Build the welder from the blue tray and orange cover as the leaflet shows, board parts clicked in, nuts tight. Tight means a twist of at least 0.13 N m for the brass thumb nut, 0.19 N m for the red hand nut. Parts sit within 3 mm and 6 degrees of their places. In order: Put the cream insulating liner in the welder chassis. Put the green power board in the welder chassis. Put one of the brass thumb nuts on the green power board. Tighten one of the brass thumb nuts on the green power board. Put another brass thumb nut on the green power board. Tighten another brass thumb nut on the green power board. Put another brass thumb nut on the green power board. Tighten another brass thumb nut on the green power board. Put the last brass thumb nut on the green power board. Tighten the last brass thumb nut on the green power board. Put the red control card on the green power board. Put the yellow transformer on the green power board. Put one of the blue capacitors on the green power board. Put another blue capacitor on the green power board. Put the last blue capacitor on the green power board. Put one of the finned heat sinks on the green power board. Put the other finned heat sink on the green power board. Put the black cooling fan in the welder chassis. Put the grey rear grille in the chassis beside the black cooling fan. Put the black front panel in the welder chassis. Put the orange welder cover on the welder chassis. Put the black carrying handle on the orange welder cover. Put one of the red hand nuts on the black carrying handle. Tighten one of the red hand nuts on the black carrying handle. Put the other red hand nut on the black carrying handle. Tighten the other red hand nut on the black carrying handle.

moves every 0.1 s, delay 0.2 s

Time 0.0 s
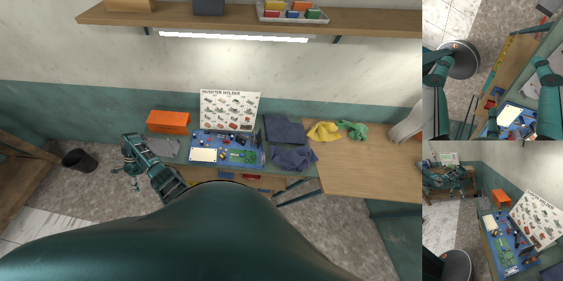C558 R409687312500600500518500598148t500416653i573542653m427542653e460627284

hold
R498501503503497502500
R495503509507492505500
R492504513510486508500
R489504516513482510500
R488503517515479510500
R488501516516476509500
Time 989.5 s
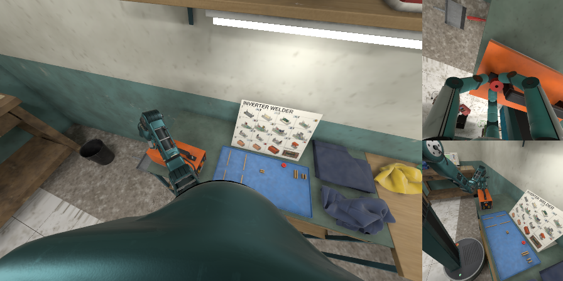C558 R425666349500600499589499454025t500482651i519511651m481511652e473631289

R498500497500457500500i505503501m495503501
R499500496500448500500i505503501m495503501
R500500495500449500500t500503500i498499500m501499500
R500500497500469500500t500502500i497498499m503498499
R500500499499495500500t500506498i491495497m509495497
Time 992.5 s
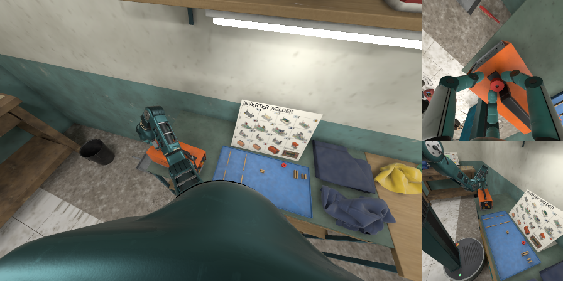C558 R424666348501600500600499508037t500473652i523514652m476514652e473627294

R501500504500544500500t500502500i497498499m502499500
R501500505500553500500t500505499i492495497m508495497
R501500504500550500500t500507497i489494495m511493495
R500499503501530500500t500503498i494496496m508496496
R499499501501506500500t500495501i501501500m501499499
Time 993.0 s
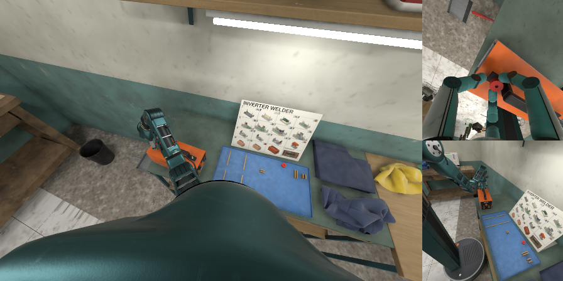C558 R425666349500600499593499462027t500479651i519511651m480512652e474630290

R498500499501478500500t500489503i506503501m496502501
R498500497501456500500i506503502m496503501
R499500495500448500500i505503501m495503501
R499499495500450500500i502501501m498501501
R499499497500468500500m499500500
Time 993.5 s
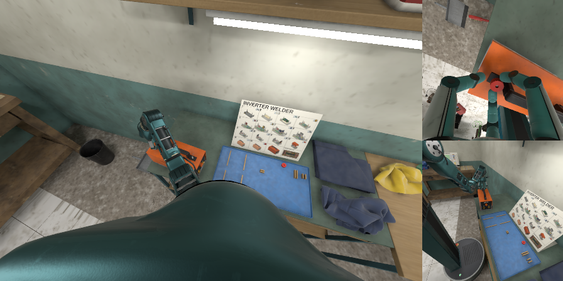C558 R425666349500600500595500469035t500474652i522513652m478513652e474630290

R500500499499489501500
hold
hold
R500499500500501500500t500502500i497498499m502499500
R500499500500506499500t500504500i495497499m504498500
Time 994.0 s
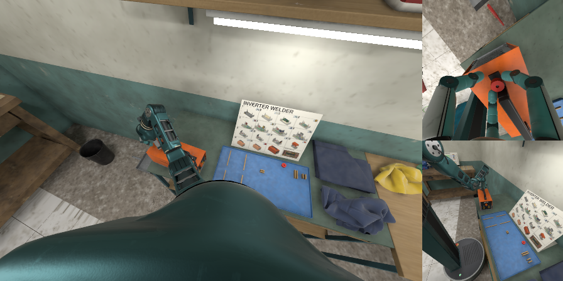C558 R424666347500600500598500517039t500473652i524514653m476514652e473626295

R500500502500524499500t500504500
R501501504500543500500t500504500i496498500m504498500
R502500505500552500500t500502499i497499499m503498499
R502499504500550500500t500503499i496497498m505497498
R500499503501530500500t500501499i498499498m503498498
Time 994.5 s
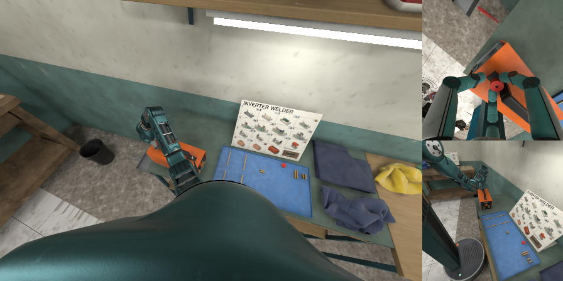C558 R425666348501600499598499482030t500477652i520511652m479512652e474629292

R499500501501505500500t500498500i501501500m501500499
R499500498501478500500t500496501i503502501m499501500
R499500496500457500500
R499500495500448500500m498501501
R499500496500450500500t500502500i498499500m501499500
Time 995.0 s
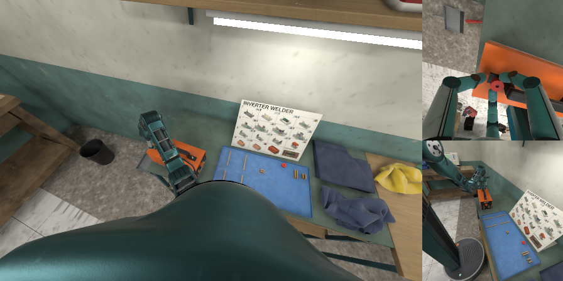C558 R425666349500600500588500452030t500477651i521512652m479512652e474631289

R499500497500469500500t500501500i497498499
R500499500499494501500t500505498i492495497m508496497
R501500502499523500500t500500501i499500500m501500500
R501500504500544500500t500504499i494497498m506497498
R501499504500552500500t500507498i489494495m512493495
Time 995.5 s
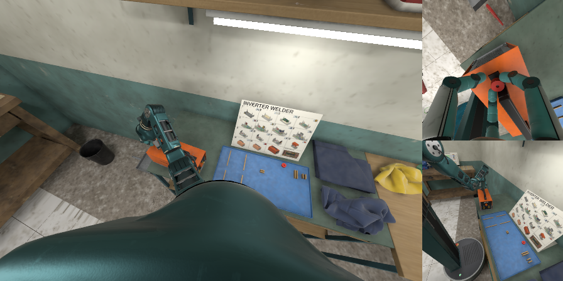C558 R424666347500600500599500514029t500477652i520511652m480512652e473626295

R501499504500550500500t500510496i486492493m515491493
R500500503501531500500t500504498i491495495m510494495
R499499501501506500500t500495502i498499499m503498499
R498499499501478500500t500489504i503502501m498501501
R497500497501457500500t500490503i504502501m497502500
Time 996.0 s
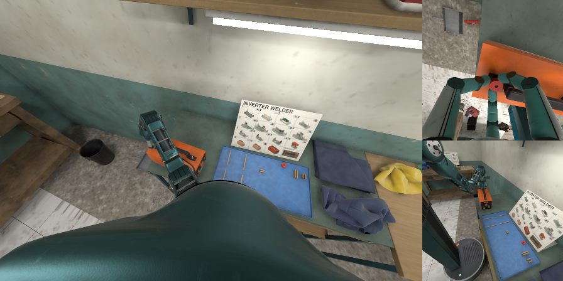C558 R425666350500600499580499440021t500486649i518510651m481511652e473631288

R498500495500448500500
R500499495500450500500t500499500i501500500m501500500
R500499497500469501500t500505499i494497498m506497498
R500500500499494501500t500510497i488493495m512493496
R501500503499523500500t500502500i500500501m502499500
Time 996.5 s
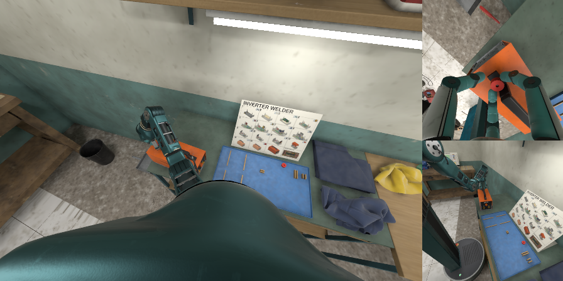C558 R424666348501600500600499499034t500475652i522513653m478513652e473627294

R501500504500544500500t500501499i495497498m505497498
R501500504500552500500t500503498i490494495m511494495
R501500505500550500500t500507497i487492493m514492493
R500500503501530500500t500503498i491495495m510494495
R499499501501505500500t500495502i498499499m503498498
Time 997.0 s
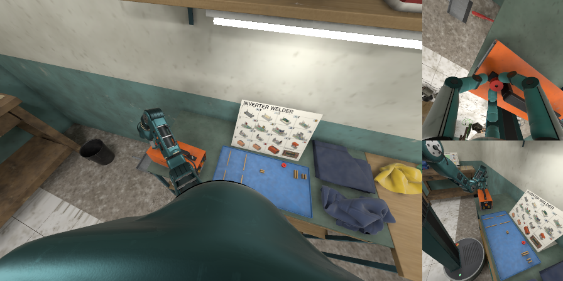C558 R425666349500600499593499462025t500481650i519511652m481511652e474630290

R498499499500478500500t500490504i503502501m498501500
R498500497500456500500t500491504i503502501m497502501
R499500495500447500500t500495502i503502501
R499500495500450500500t500502500i501501500
R499499497500469501500t500504498i495497498m504497498
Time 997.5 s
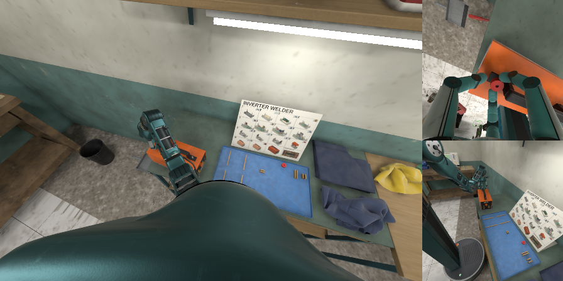C558 R425666349500600499595499469031t500477652i521512652m479512652e474630291

R500499499500494501500t500502500i498499500m502499500
R501500502500522500500t500502499i497498499m504498498
R501501504499544499500t500506498i492495496m509495496
R502500505499553500500t500511495i486492493m515491493
R501499504501550500500t500510496i486492493m515491493
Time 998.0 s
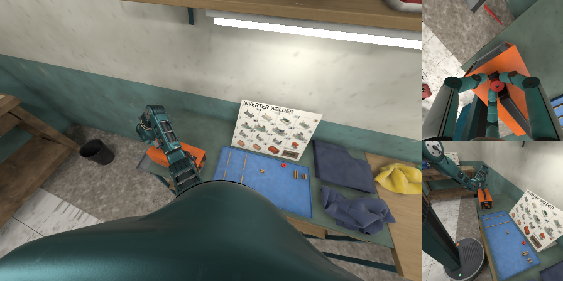C558 R424666348500600500600500501029t500479652i520512652m480512652e474628293

R500499503501530500500t500503499i491495496m511494495
R499499501501505500500t500492503i498499500m503498499
R498499498501477500500t500487505i503502502m498501501
R498500497500456500500t500488504i504502501m497502501
R499500496500447500500
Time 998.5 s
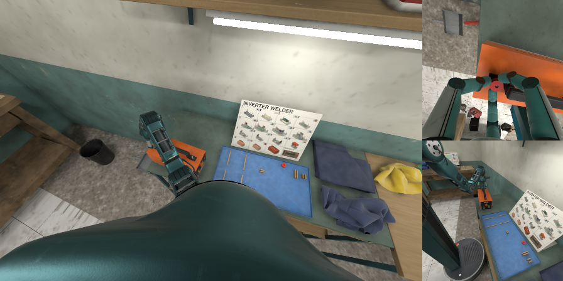C558 R425666350500600500580499441021t500487649i518511651m481511652e473631288

R499500495500449500500t500499500i499500500m499500500
R499500496499469501500t500505498i494496498m506497498
R500499499499495501500t500503500i498499500m502499500
R501500502499523500500t500502500i497498499m503498499
R501500504499543500500t500505498i491495496m508495496
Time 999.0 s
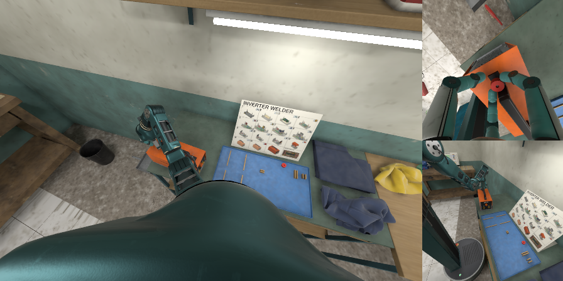C558 R424666347500600500599500515031t500477652i520512652m479512652e473626295

R501500504500552500500t500510495i485492492m515491492
R501499504501550500500t500510495i485492492m515491492
R500499503501530500500t500503499i490494495m511494495
R499499501501505500500t500493503i498499499m504498499
R498499498501478500500t500487505i503502501m498501501
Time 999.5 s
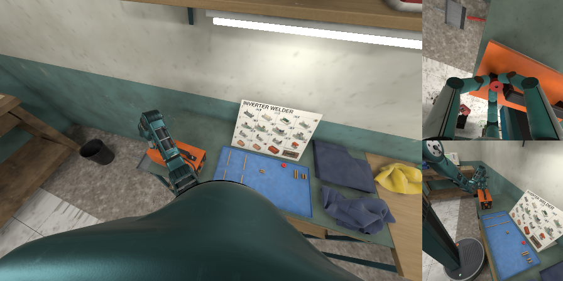C558 R425666349500600499584499446020t500487648i518510651m481511652e473631288

R498499497500456500500i504502501m498501501
R499500496500447500500i503502501m497502501
R499500495500450500500m498501500
R499500497500469500500i501500500m499500500
R500499499499489501500
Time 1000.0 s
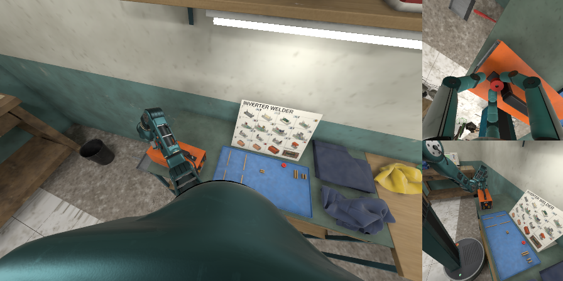C558 R424666348500600500599500489032t500476652i521512652m479512653e474629292

hold
hold
R500500500500501500500t500503500i498499500m503498500
R500500500500506499500t500502499i497499499m503498499
R500501502500524499500t500506498i492495497m508495497
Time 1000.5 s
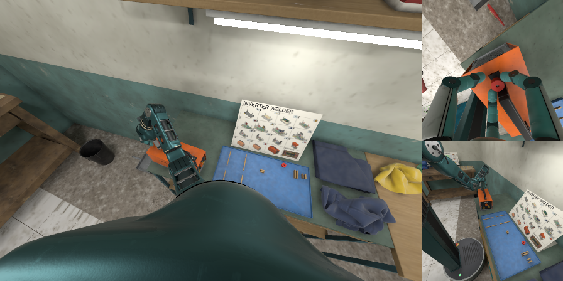C558 R424666348500600500598500517034t500475652i522513652m478513653e473626295

R501500504500543500500t500500501i499500500m501500500
R502499505500552500500t500504499i495497498m506496498
R501500504501550500500t500505498i492496497m509495496
R500500503501530500500t500503498i495497498m507496497
R499500501501505500500t500497501i500500499m502499499
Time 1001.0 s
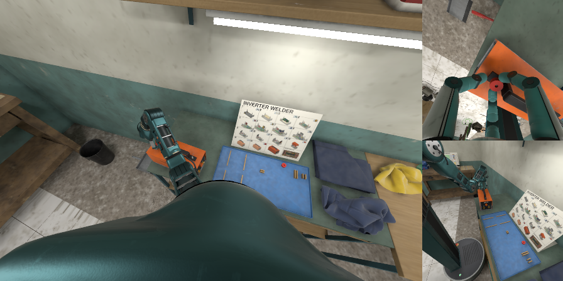C558 R425666349501600499593499462028t500479652i519511652m480512653e474630290

R498500499500478500500t500492502i503502501m498501500
R498500496500456500500t500493502m498501500
R499500495500447500500i502501501m498501500
R500500495500449500500t500502500i499499500m502499500
R500499497500469501500t500502499i497498499m503498499
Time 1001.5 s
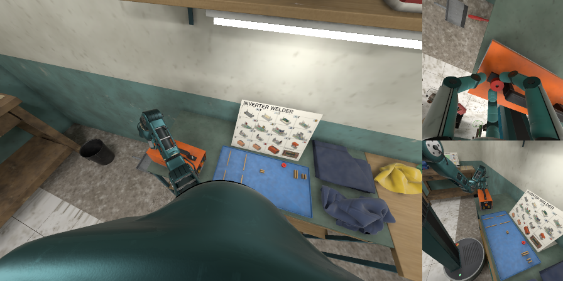C558 R424666349501600500595499469031t500476652i521512652m479512652e474630290

R499499500499494501500t500506498i492495497m508495497
R500500502499523500500t500510496i486492494m513492494
R501500504500544500500t500511496i484491492m516491492
R501500504500552500500
R501499504500550500500t500503499
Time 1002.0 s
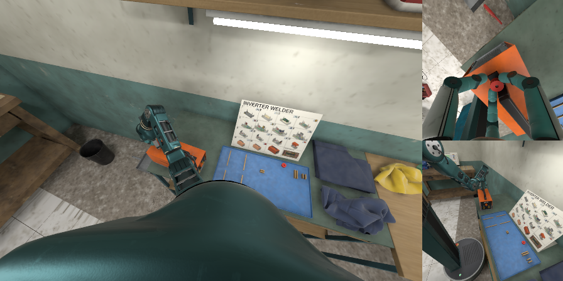C558 R424666348501600500600499501025t500482650i519511652m481511652e473628294

R500499503501530501500t500498501i490494495m511494495
R499499501501505500500t500491503i498499499m503498499
R498499498501478500500t500487505i503502501m498501501
R498500497500456500500i504502501m497502501
R499500496500448500500
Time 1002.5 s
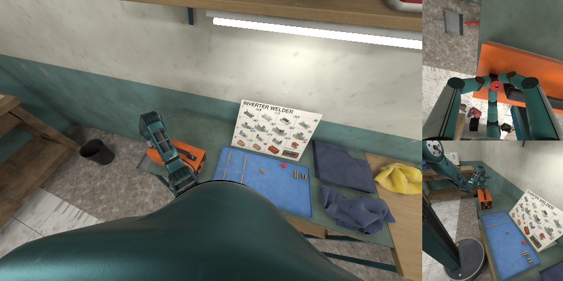C558 R425666350500600500580500440020t500487648i518510651m481511652e473631288

R500500495500450500500t500502500i501500500m499500500
R500500497500469500500t500504498i495497498m505497498
R500499499499494500500t500503500i498499500m502499500
R500500502499523500500t500502499i497498499m503498499
R501500504500544500500t500506498i492495496m509495496
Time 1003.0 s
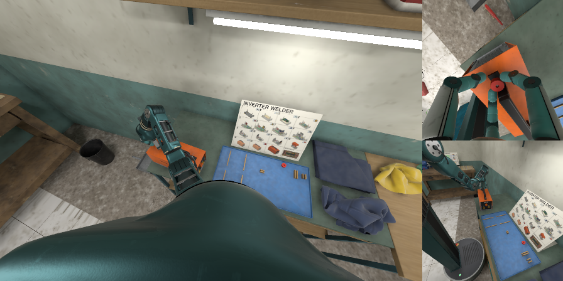C558 R424666347500600501599500515030t500478652i521512652m479512652e473626295

R502500504500552500500t500511495i486492493m515491492
R501499504500550501500i486492493m516491492
R500499503501530501500t500502499i490494496m511494495
R499499501501505500500t500492503i498499499m503498498
R498499499501478499500t500487504i503502501m498501500
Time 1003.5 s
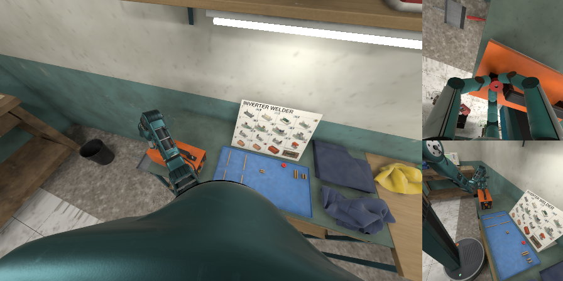C558 R425666349500600499584499446020t500488648i518510651m481511652e473631289

R498499497501456499500t500489504i504502501m497502501
R499500495500447500500
R499500495499450501500t500501501
R500500497499469501500t500503499i496498499m504498499
R500499500500494500500t500502500i498499500m502499500
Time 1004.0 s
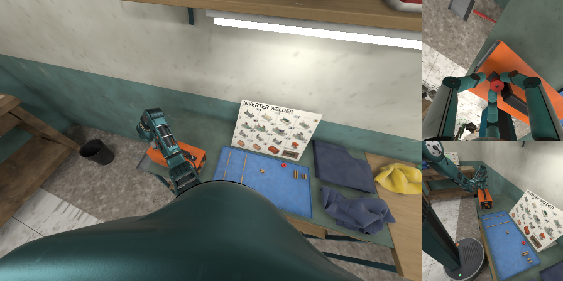C558 R424666348501600500599499489033t500476652i522512652m478512652e474629292

R501500502500522500500t500502499i497499499m503498499
R501500504500544500500t500507497i492496496m508495496
R501500504500553500500t500511495i487492493m515491492
R501499504500550500500t500511495i486492493m516491492
R500499503501530501500t500503499i491495496m511494495
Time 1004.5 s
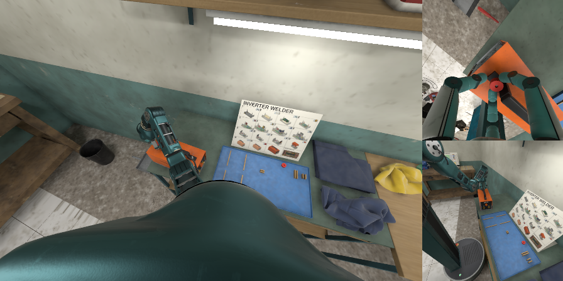C558 R425666349501600500598499482027t500480651i519511651m480512652e474629292

R499499501501505500500t500492503i498499500m503498499
R498499499500477499500t500487505i503502502m498501501
R498500497500456500500t500488504i503502501m497502501
R499500496500448500500i503502501
R499499495500450500500t500501500i501500500m499500500
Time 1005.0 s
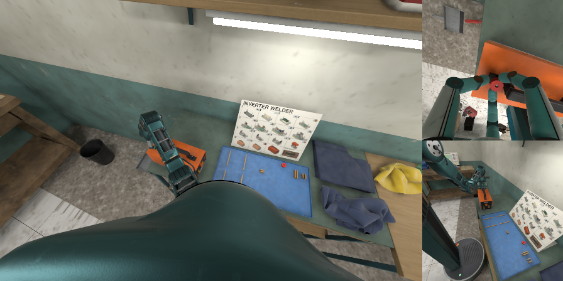C558 R425666350500600500584499445024t500484649i519511652m481511652e473631289

R499499496500469501500t500504499i495497498m505497498
R500500499499494501500t500509497i489493495m511494495
R501500502499522500500t500499500i499500500m501500500
R501500504500544500500t500502499i495497498m504497498
R502500505500553500500t500505498i490494495m511494495
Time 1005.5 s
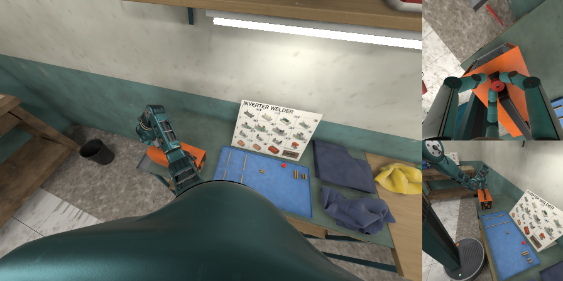C558 R424666347500600500599500516029t500478652i520512652m480511652e473626295

R502500504500550500500t500509496i486492493m514492493
R500499503501530500500t500504499i491495496m510494496
R499499501501505500500t500494502i499499500m503498499
R498499498500477500500t500488504i504502501m498501501
R498500496500456500500i504502501m498501501
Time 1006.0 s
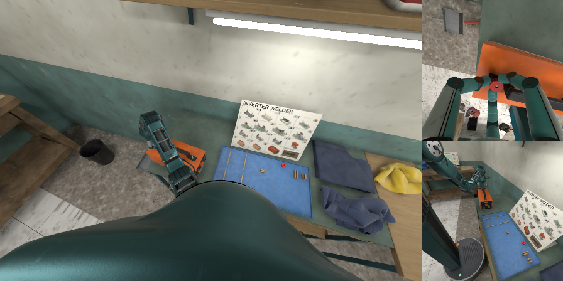C558 R425666350500600499580499440021t500487648i518510651m480511652e473631288

R499501495500448500500i503502501m498501501
R499500496500450500500t500498501
R499499497500469501500i501500500
R500499499499489501500
hold
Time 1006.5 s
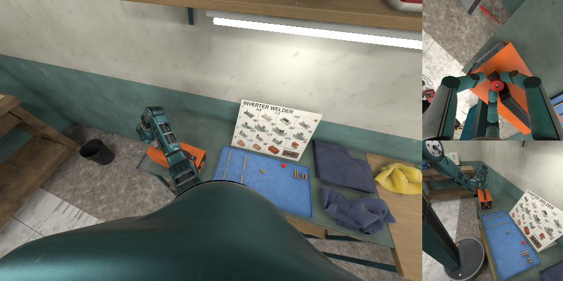C558 R424666348501600500600499508034t500475652i522513653m479512653e473627294

hold
R500500500500501500500t500503500i498499500m503498500
R500500500500506500500t500502499i498499499m503498499
R500500502500524500500t500507497i492495497m509495496
R501500504500543500500t500502500i497498500m502499500
